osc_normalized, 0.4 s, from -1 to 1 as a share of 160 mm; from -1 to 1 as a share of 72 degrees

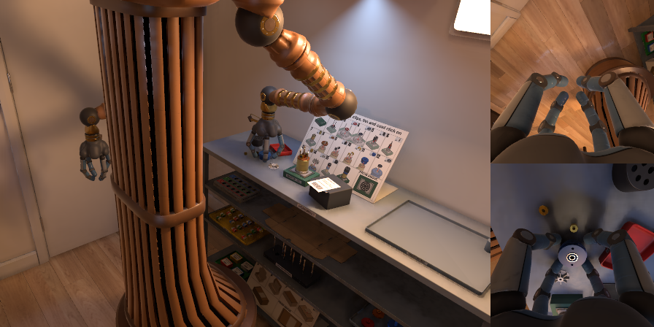R 498 105 820, 0 0 -100, 74 -67 0, 66, tips 0 -43 179, 43 0 179, 0 43 179, -42 0 179. L -115 559 701, 0 0 -100, 99 17 0, 30, tips 0 25 179, 24 0 179, 0 -25 179, -25 0 179. Base. Camera -652 -1023 1589, 60 66 -45, 76 -65 5

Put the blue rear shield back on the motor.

[0.002, 0.000, -0.005, 0.000, 0.000, 0.000, 0.50, 0.000, 0.041, 0.000, -0.037, 0.000, 0.000, 0.000, -0.045, 0.000, 0.045, 0.000, 0.000, 0.000, 0.000, 0.000, 0.000, 0.000, 0.000, 0.69, 0.000, 0.000, 0.000, 0.000, 0.000, 0.000, 0.000, 0.000, 0.000, 0.000, 0.000, 0.000, 0.000, 0.000, 0.000]
